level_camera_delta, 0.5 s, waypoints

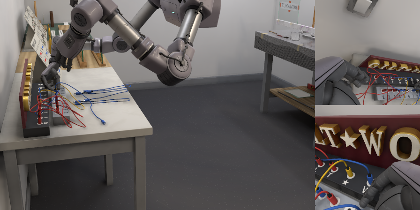R -491 571 1829, 46 73 -50, -85 21 -48, 5, tips 15 32 125, 22 61 126, 5 43 74, -11 40 65, -27 38 59. L -283 279 1350, 10 46 88, 81 -55 20, 96, tips 15 12 123, 26 -105 124, 5 -106 125, -16 -106 122, -40 -102 103. Base. Camera 648, 0 34 94, 100 0 0

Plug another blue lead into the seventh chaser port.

R502496499501500499495t500505500i500494500m500500501r500500500l500500500 L500500500m500500500 B500500500
